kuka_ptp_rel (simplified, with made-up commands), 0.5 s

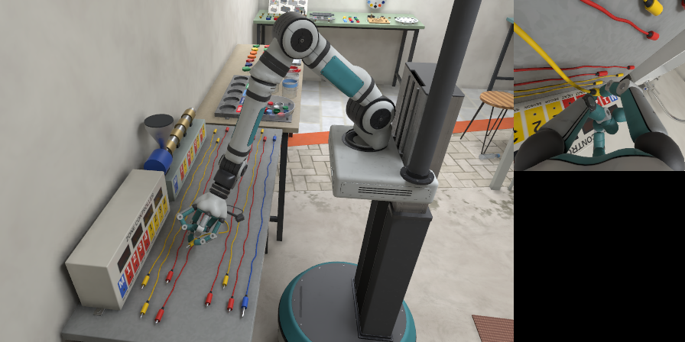R joints -22 41 119 -53 -31 23, 561 312 78, 38 60 -71, 39 59 71, 39, tips 0 28 100, 9 1 141, 16 22 108, -16 21 108, -13 -1 145. Torso joints 736. Base. Camera 290 1096 872, 9 -82 -56, -99 -11 0

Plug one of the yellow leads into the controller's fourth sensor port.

PTP_REL {A1 0.69, A2 -2.32, A3 5.02, A4 35.56, A5 2.55, A6 -15.36}
GRIP(38.5)
